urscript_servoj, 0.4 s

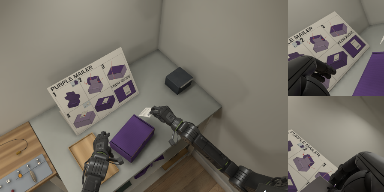R joints 16 11 -20 99 7 -17 8, 629 -75 166, 78 29 -56, 53 19 83, 0, tips 12 35 103, 20 44 104, 5 45 104, -9 36 47, -18 35 43. L joints 50 52 -55 105 52 -47 38, 586 172 163, 16 -30 -94, -94 24 -23, 81, tips 13 11 103, 18 -88 105, 3 -89 105, -11 -90 102, -24 -88 85. Torso joints 760. Base. Camera 202 247 1101, 47 -30 -83, -50 -86 2
servoj([0.2736, 0.1886, -0.3514, 1.7259, 0.1301, -0.2929, 0.1467]) # right
rq_move(255) # right
set_thumb([0.012, 0.035, 0.103]) # right
set_index([0.020, 0.044, 0.104]) # right
set_middle([0.005, 0.045, 0.104]) # right
set_ring([-0.009, 0.036, 0.047]) # right
set_little([-0.018, 0.035, 0.043]) # right
servoj([0.8696, 0.9141, -0.9556, 1.8271, 0.9050, -0.8141, 0.6613]) # left
rq_move(0) # left
set_thumb([0.013, 0.011, 0.103]) # left
set_index([0.018, -0.088, 0.105]) # left
set_middle([0.003, -0.089, 0.105]) # left
set_ring([-0.011, -0.090, 0.102]) # left
set_little([-0.024, -0.088, 0.085]) # left
set_torso([0.760])
set_base([0.000, 0.000, 0.0000])

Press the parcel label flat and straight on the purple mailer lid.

servoj([0.2208, -0.0114, -0.4034, 1.7135, -0.0122, -0.2966, 0.0913]) # right
set_thumb([0.012, 0.039, 0.102]) # right
set_index([0.019, 0.042, 0.104]) # right
set_middle([0.005, 0.043, 0.103]) # right
set_little([-0.018, 0.034, 0.043]) # right
servoj([0.9176, 0.8493, -0.9958, 1.7713, 0.9571, -0.8581, 0.5752]) # left
rq_move(1) # left
set_thumb([0.013, 0.010, 0.103]) # left
set_index([0.018, -0.089, 0.105]) # left
set_middle([0.004, -0.089, 0.105]) # left
set_ring([-0.011, -0.090, 0.103]) # left
set_little([-0.024, -0.088, 0.086]) # left
set_base([0.000, 0.000, -0.0001])
